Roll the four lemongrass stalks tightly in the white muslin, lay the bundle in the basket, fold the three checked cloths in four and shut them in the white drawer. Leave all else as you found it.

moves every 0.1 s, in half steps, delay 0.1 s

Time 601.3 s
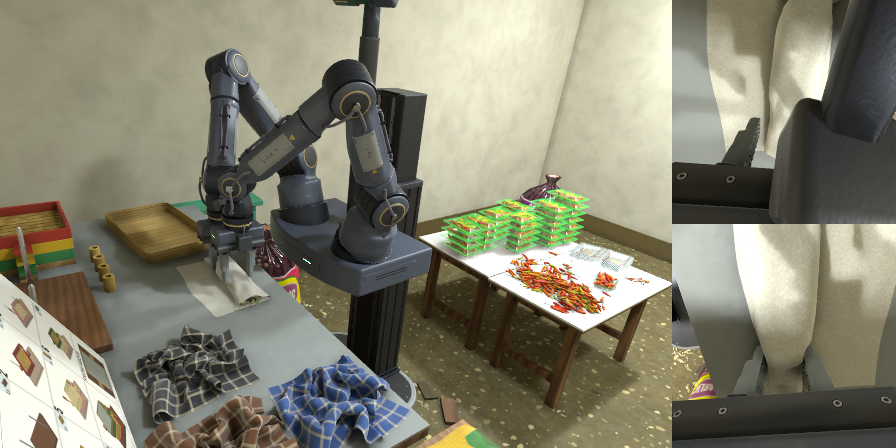C523 R435650520500600499418500443034e432532572 L450639489499600499583501556050e511528482

L466496451495500508500
L477502466495498506500
L492502483
L499502494
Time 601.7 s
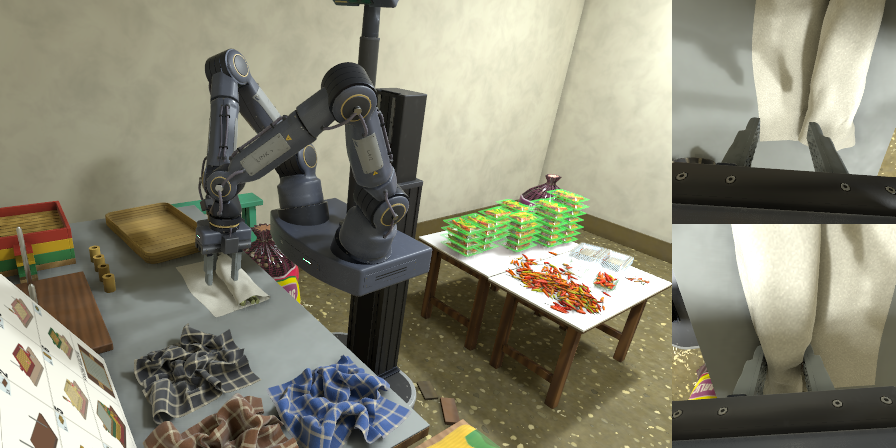C523 R435650520500600499418500443034e432532572 L443638480494600496582507557050e510529480

hold
hold
hold
hold
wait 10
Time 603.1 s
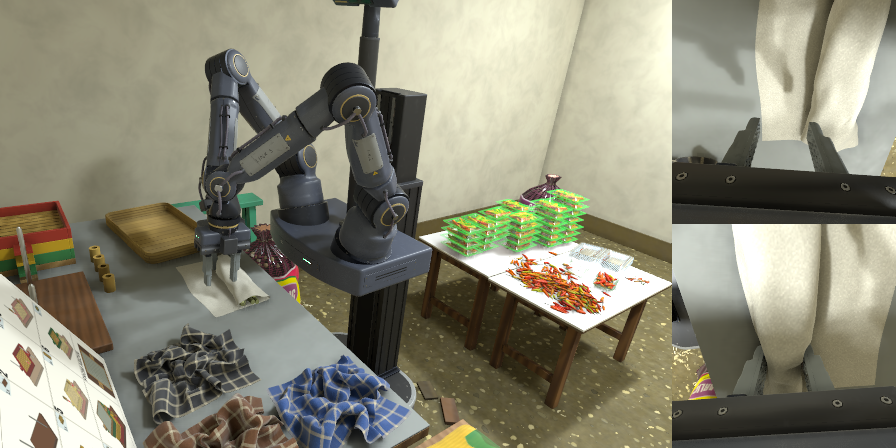C523 R435650520500600499418500443034e432532572 L443638480494600496582507557050e510529480

hold
hold
hold
hold
hold
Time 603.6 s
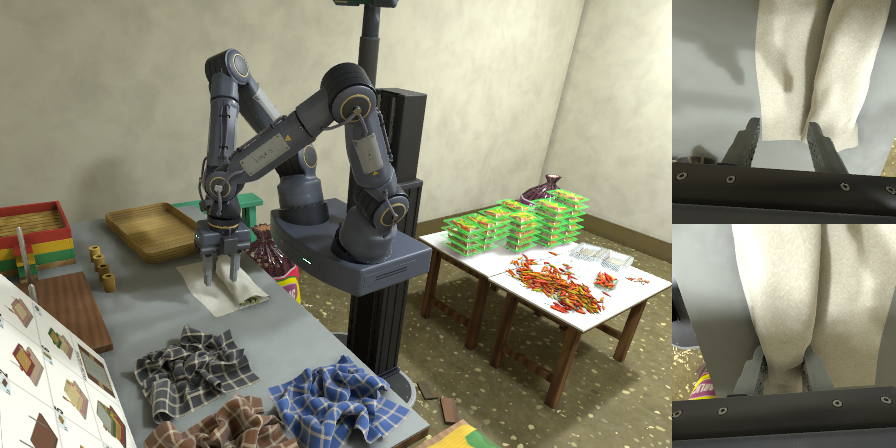C523 R435650520500600499418500443034e432532572 L443638480494600496582507557050e510529480

hold
hold
hold
hold
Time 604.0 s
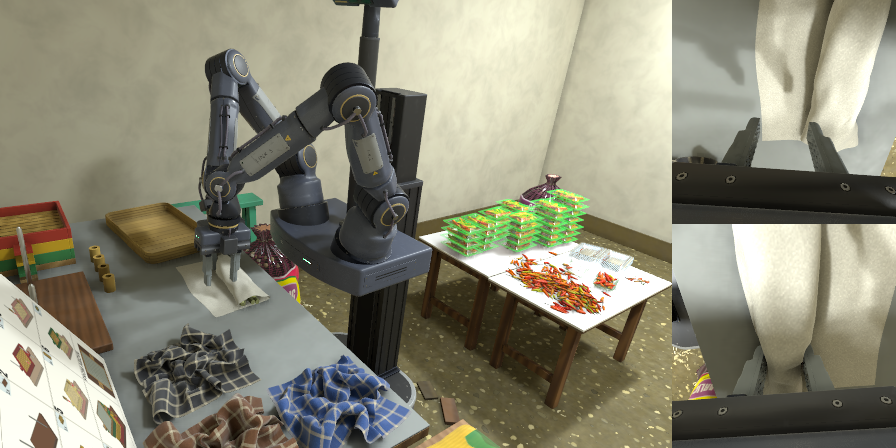C523 R435650520500600499418500443035e432532572 L443638480494600496582507557050e510529480

hold
hold
hold
hold
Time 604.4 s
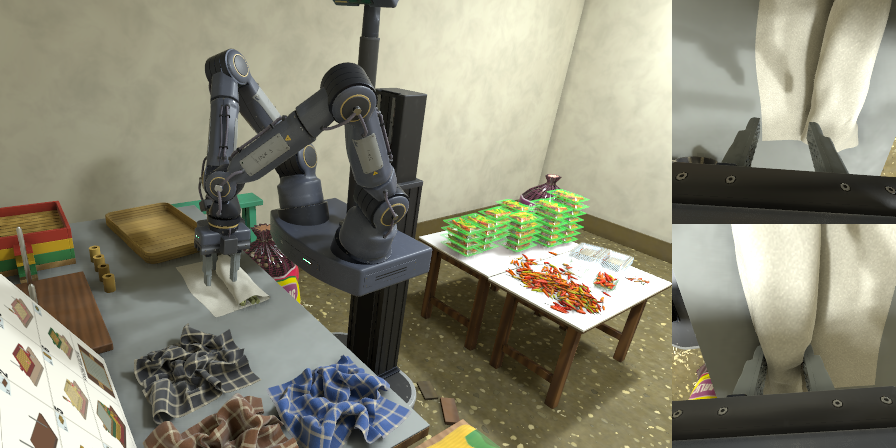C523 R435650520500600499418500443034e432532572 L443638480494600496582507557050e510529480

hold
hold
hold
hold
hold
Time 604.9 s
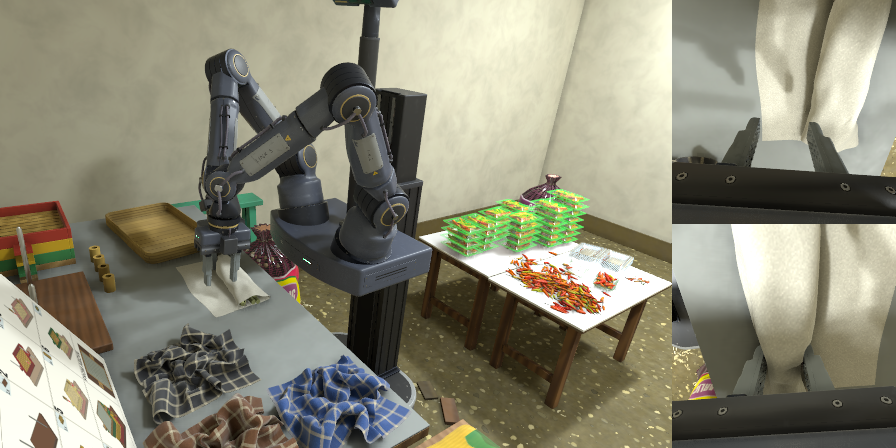C523 R435650520500600499418500443035e432532572 L443638480494600496582507557050e510529480

hold
hold
hold
hold
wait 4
